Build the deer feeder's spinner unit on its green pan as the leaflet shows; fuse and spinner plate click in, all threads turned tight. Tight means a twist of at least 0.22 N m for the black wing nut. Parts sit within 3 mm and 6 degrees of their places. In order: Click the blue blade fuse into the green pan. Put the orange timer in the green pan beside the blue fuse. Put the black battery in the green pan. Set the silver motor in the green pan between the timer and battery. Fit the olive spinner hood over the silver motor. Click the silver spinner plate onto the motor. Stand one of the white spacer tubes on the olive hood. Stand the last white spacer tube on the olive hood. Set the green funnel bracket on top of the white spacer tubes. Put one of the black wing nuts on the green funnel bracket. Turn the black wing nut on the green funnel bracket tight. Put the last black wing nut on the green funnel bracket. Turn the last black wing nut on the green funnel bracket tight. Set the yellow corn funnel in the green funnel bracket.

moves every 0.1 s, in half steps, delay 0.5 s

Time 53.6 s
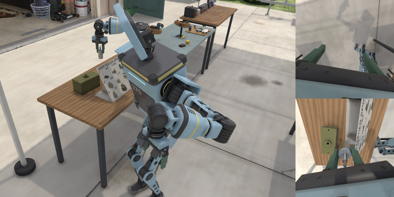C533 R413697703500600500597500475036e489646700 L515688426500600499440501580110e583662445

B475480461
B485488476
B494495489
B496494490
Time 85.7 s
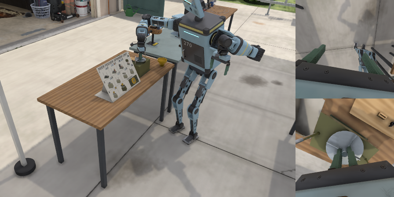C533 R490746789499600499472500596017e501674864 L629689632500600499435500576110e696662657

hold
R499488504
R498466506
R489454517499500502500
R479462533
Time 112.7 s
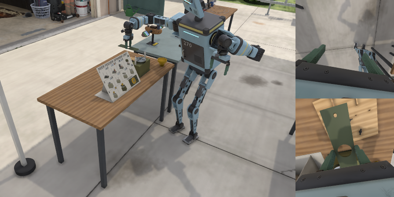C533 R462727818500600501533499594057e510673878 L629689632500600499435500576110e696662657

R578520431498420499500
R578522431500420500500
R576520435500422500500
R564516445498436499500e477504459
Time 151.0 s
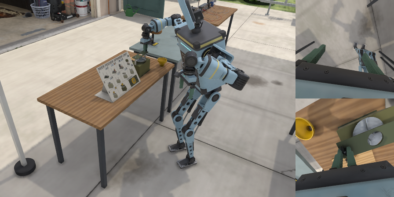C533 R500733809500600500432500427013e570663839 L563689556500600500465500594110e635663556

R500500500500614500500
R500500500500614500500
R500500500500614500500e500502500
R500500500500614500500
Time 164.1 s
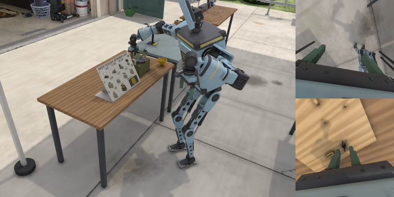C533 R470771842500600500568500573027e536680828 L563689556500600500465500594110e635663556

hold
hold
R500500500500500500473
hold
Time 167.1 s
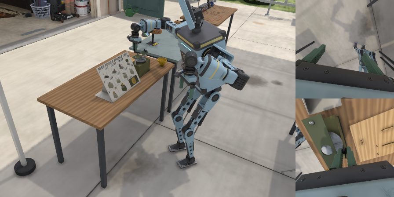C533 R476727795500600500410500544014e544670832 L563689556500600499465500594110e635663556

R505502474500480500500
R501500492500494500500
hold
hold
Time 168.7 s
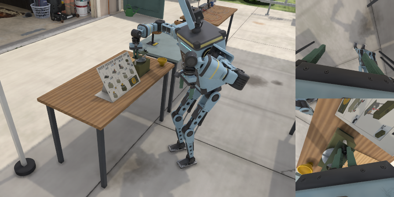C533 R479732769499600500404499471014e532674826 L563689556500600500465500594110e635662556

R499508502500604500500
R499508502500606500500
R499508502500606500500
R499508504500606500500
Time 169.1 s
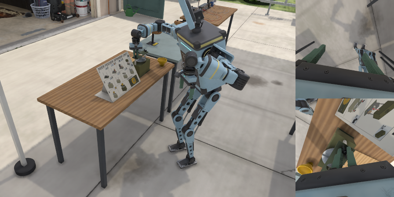C533 R479732769499600499403499474014e532674826 L563689556500600500465500594110e635662556

R499508504500606500500
R499508504500606500500
R499508504500606500500
R499508504500606500500e498494499
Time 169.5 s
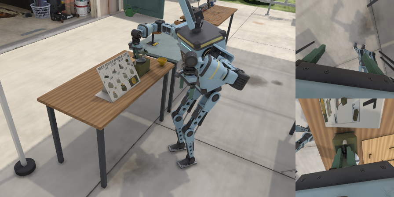C533 R479732769499600500416499555014e532675826 L563689556500600500465500594110e635662556

R500508504500606500500
R500508504498606499500
R500508504498608499500
R500508504500608500500
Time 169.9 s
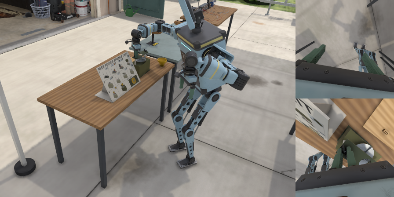C533 R479732769499600500469500595014e532675826 L563689556500600500465500594110e635662556

R500508504501606498500
R500508504501606498500
R500508504500606500500
R500508504498608499500
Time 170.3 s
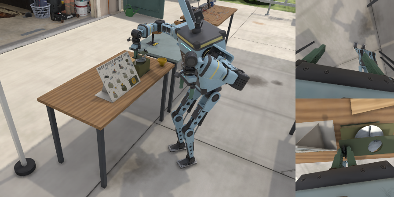C533 R479733769499600500553501585014e532675826 L563689556500600500465500594110e635663556

R500508504498608499500
R500508504501600498500
R502508505501562498500
R502508505501524498500
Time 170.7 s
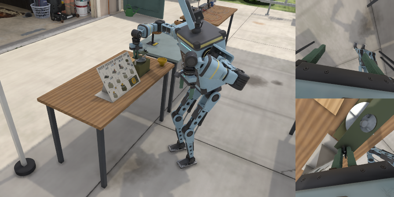C533 R479733769499600500597501524014e532675826 L563689556500600500465500594110e635663556

hold
hold
R503508503501498498530
R503508503501488498500
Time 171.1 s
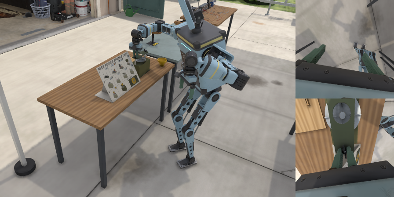C533 R479733769499600500592501460014e532675826 L563689556500600500465500594110e635663556

R499504502500450500500
R500498500500410500500e498492499
R500498500500392500500
R500498500500390500500
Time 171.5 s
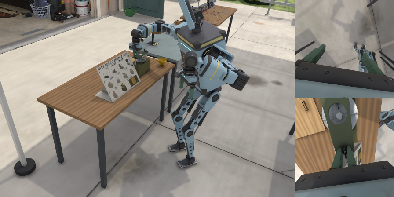C533 R479733769499600500591501459019e532675826 L563689556500600500465500594110e635663556

R500500500500390500500
R500498500500388500500
R500498500500388500500
R500500500500388500500
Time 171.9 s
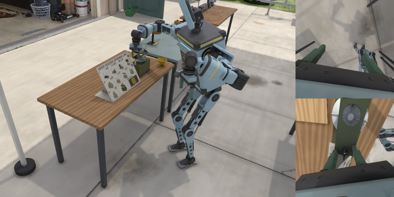C533 R479734770500600500600500503044e532675826 L563689556500600500465500594110e635663556

R500500500500388500500
R500500500500388500500
R500500500500390500500
R500500500499390502500
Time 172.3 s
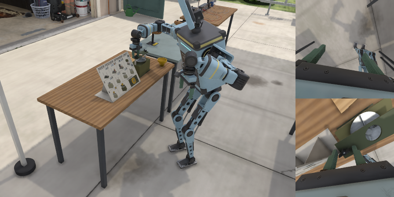C533 R479733770500600500558500582044e532675826 L563689556500600499465500594110e635663556

R500500500499388502500e500492500
R500498500500388500500
R500498500500388500500
R500500500500390500500
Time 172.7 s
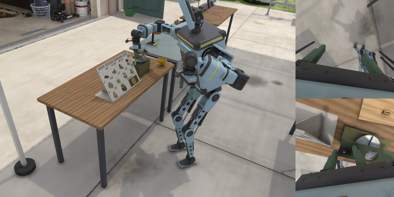C533 R479733770500600500490500599044e532675826 L563689556500600500465500594110e635663556

R500500500500390500500
R500500500500388500500
R500500500500388500500
R500498500500388500500
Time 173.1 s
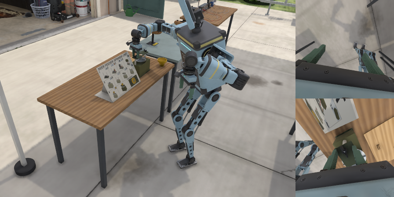C533 R479733770500600500414500551044e532674826 L563689556500600500465500594110e635663556

R500500500500388500500
R500500500500388500500
R500498500500390500500
R500498500500390500500
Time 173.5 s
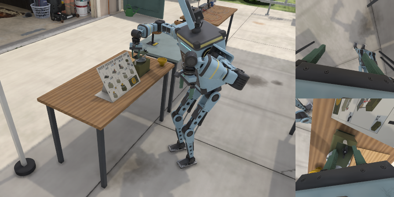C533 R479733769500600500402500482044e532675826 L563689556500600500465500594110e635663556

R500500500500388500500e501492503
R500500500499388502500
R500498500499388502500
R500500500502394501460
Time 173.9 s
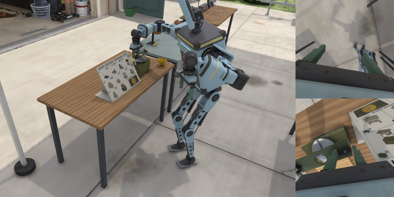C533 R479732770500600500455500411044e532675826 L563689556500600500465500594110e635663556

R500500500502428501460
R500500500500464500460
R500500500500488500472
hold
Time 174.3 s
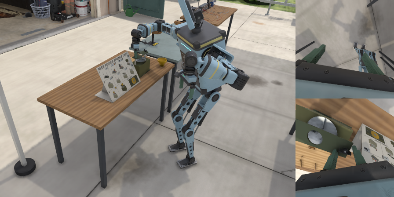C533 R479732769499600499525500403044e533674826 L563689556500600500465500594110e635663556

hold
hold
hold
R500500500500546500500
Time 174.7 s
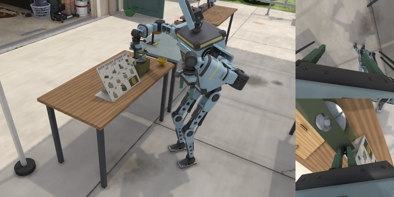C533 R479732769499600500566500425013e533674826 L563689556500600500465500594110e635663556

R500500500500592500500
R499500502500612500500
R499500502500614500500
R499500502500614500500
R499500502500614500500
R499500502500614500500
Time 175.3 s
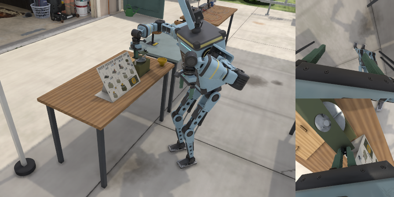C533 R479732769499600500547500412013e532675826 L563689556500600500465500594110e635663556

R499500504498612499500e500494500
R499500504498614499500
R500500504500614500500
R500500504500614500500
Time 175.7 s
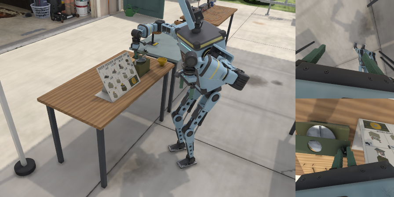C533 R479732769499600500466500406013e532675826 L563689556500600500465500594110e635663556

R500500504500614500500
R500500504500614500500
R502500505500614500500
R502500505500614500500
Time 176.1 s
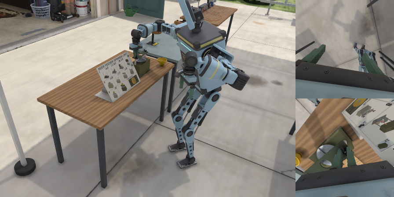C533 R479732769499600500407499462013e532675826 L563689556500600500465500594110e635663556

R502500505500612500500
R503500503500614500500
R503500503500614500500e503492503
R503500503500614500500
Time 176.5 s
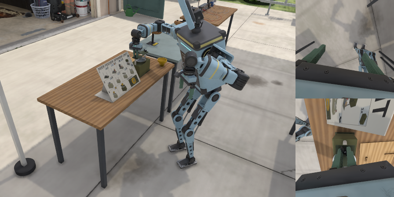C533 R479732769499600500410499544013e532675826 L563689556500600500465500594110e635663556

R503500503500614500500
R503500503500614500500
R504500501500614500500
R504500501500614500500
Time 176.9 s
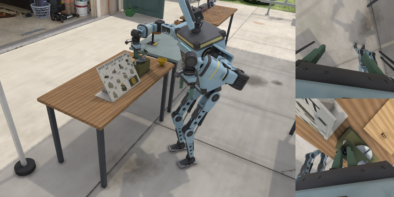C533 R479732769499600500472500596013e532675826 L563689556500600500465500594110e635663556

R504500501500612500500
R504500501500612500500
R502500501500614500500
R502500501500614500500
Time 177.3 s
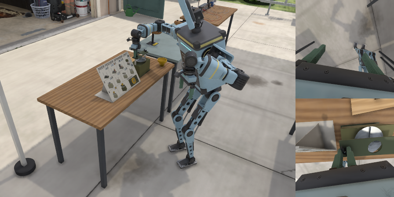C533 R479732769499600500553500585013e532675826 L563689556500600500465500594110e635662556

R502500501500606500500
R502500501500566500500
R500500500500526500500
hold
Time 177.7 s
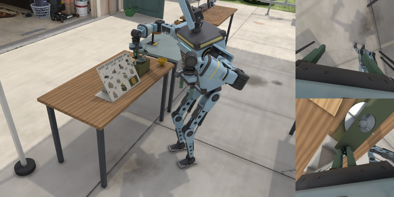C533 R479732770500600500598500518013e532675826 L563689556500600500465500594110e635662556

hold
R500500500500496500531
R500500500500486500500
R500500500500448500500e501492503
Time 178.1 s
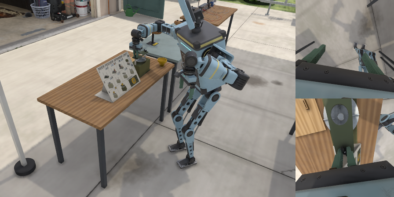C533 R479732769500600500591500459013e532675826 L563689556500600500465500594110e635662556

R500500500500410500500
R500500500499392502500
R502500501500390500500
R500500500500390500500
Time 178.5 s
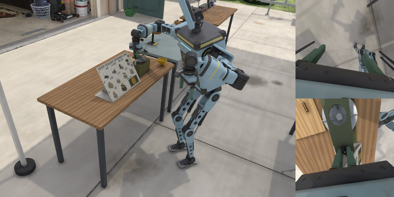C533 R479732769500600500592500460024e532675826 L563689556500600500465500594110e635662556

R500500500500388500500
R500500500500388500500
R500500500500388500500
R500500500500390500500
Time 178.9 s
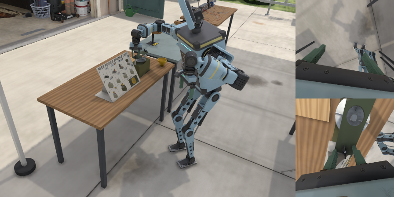C533 R479732769499600500599501513044e532675826 L563689556500600500465500594110e635663556

R500500500500388500500
R500500500500388500500
R500500500500388500500e498492499
R500500500499390502500
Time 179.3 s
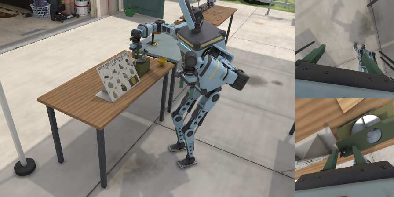C533 R479732770500600500558500582044e532675826 L563689556500600500465500594110e635663556

R498498499499390502500
R500502500500388500500
R500500500500388500500
R500500500500388500500
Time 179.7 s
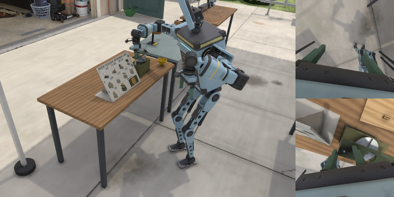C533 R479732770500600500469500595044e532675826 L563689556500600500465500594110e635663556

R500500500500388500500
R500500500500388500500
R500500500500390500500
R500500500502390501500
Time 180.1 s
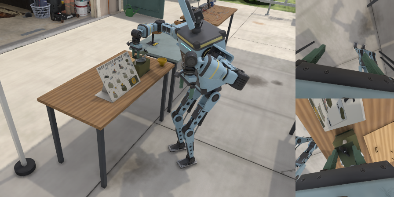C533 R479732769499600500414500552044e532674826 L563689556500600500465500594110e635663556

R500500500502388501500
R500500500500388500500
R500500500500388500500e498492499
R500500500500390500500
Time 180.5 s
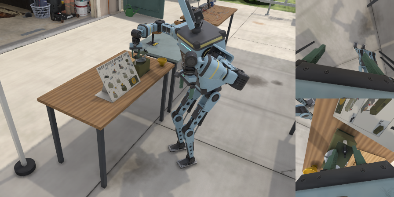C533 R479732769500600500404499472044e532675826 L563689556500600500465500594110e635663556

R500498500500390500500
R500500500500390500500
R500500500500394500460
R500502500500428500460
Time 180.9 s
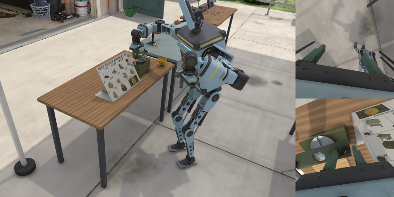C533 R479732769499600500465500406044e532675826 L563689556500600500465500594110e635663556

R500500500500464500460
R500500500500486500500
hold
hold
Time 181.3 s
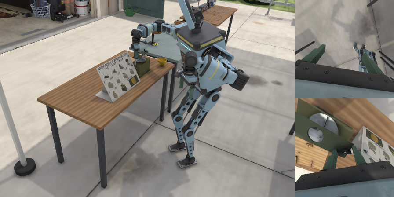C533 R479732769499600500535500406044e532674826 L563689556500600500465500594110e635663556

hold
hold
hold
R500500500500548500500
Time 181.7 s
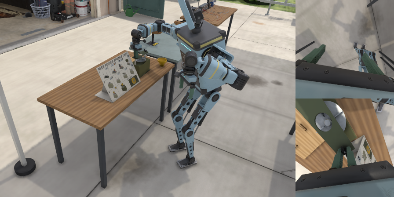C533 R479732769499600500566500425013e533674826 L563689556500600500465500594110e635663556

R500500500500594500500
R499500502500612500500
R499500502500612500500
R499500502500614500500
R499500502500614500500
R499500504500614500500
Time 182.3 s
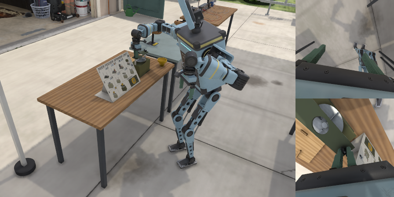C533 R479732769499600500537500407013e533675826 L563689556500600500465500594110e635663556

R499500504500614500500e498492499
R499500504500614500500
R500500504498614499500
R500500504498614499500
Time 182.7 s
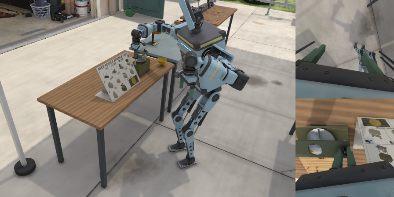C533 R479733769499600500466500406013e533675826 L563689556500600500465500594110e635663556

R500500504500614500500
R502500505500614500500
R502500505500614500500
R502500505500612500500
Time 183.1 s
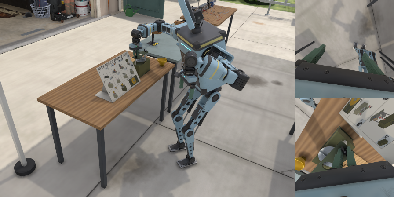C533 R479733769499600500407499462013e532674826 L563689556500600500465500594110e635663556

R502500505500612500500
R504500506498614499500
R505500504498614499500
R505500504501614498500
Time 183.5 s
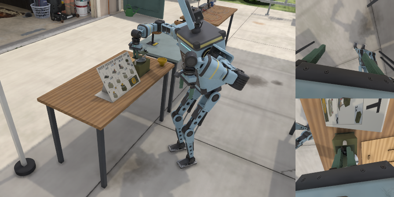C533 R479733769499600500415499553013e532675826 L563689556500600500465500594110e635663556

R505500504499614497500e500494500
R506500502499614497500
R506500502499614497500
R504500501499612497500
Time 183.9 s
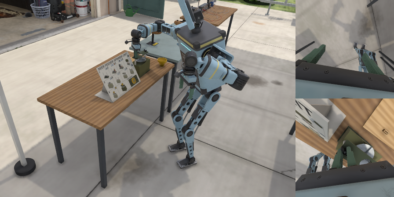C533 R479733769499600500482500598013e532675826 L563689556500600500465500594110e635663556

R504500501499612497500
R504500500498614499500
R504500500498614499500
R503500499498614499500
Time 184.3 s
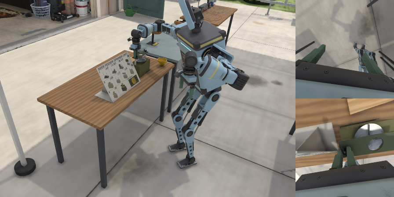C533 R479733769499600500553500585013e532674826 L563689556500600500465500594110e635663556

R503500499498606499500
R500500500498566499500
R500500500497524501500
hold
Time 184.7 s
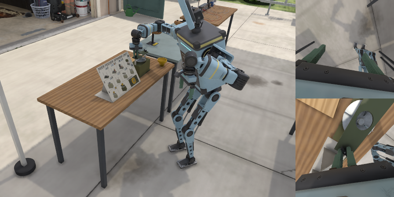C533 R479733770499600501600501508013e532675826 L563689556500600500465500594110e635663556

hold
R500500500498498499531
R500500500498486499500
R500500500500450500500
